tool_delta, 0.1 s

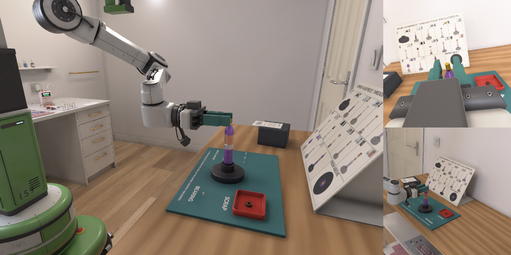R 98 159 591, 95 -1 -32, -32 0 -95, 26. Base. Camera 340, 0 29 96, 100 0 0

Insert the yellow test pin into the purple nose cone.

R502500474 B500500500
